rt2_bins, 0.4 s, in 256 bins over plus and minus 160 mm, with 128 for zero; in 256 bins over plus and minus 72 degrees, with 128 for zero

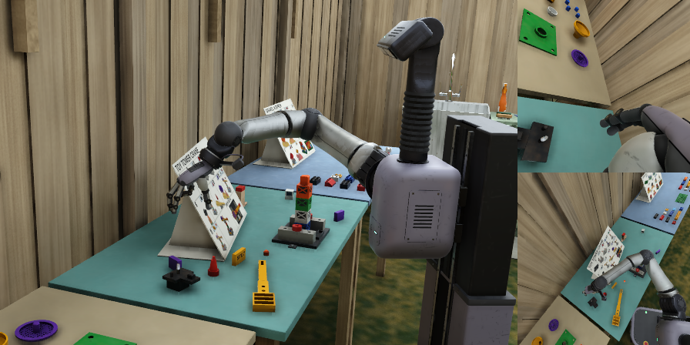R 543 -165 196, 0 -2 -100, 95 30 0, 77, tips 12 -6 105, 20 84 106, 5 84 105, -8 34 55. Base. Camera 509 1259 651, -9 -96 -25, -100 8 4

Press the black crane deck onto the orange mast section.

0 142 151 76 129 129 169 11 128 128 128 128 128 128 128 128 128 128 128 128 128 128 128
